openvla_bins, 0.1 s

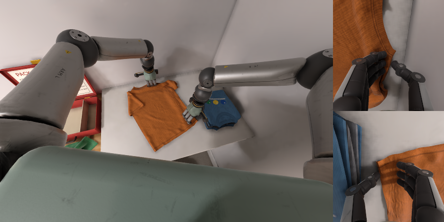R 156 39 706, -1 52 85, -88 39 -25, 38, tips 0 -29 145, 23 27 147, 0 27 146, -23 27 147. L -110 -210 846, -3 28 96, -17 -95 27, 11, tips 0 15 145, 23 -13 147, 0 -13 146, -23 -13 147. Base. Camera 652, 0 -51 -86

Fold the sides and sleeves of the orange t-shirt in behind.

128 128 129 128 128 128 77 128 128 128 128 128 128 128 128 128 128 128 128 128 128 129 128 128 128 21 128 128 128 128 128 128 128 128 128 128 128 128 128 128 128
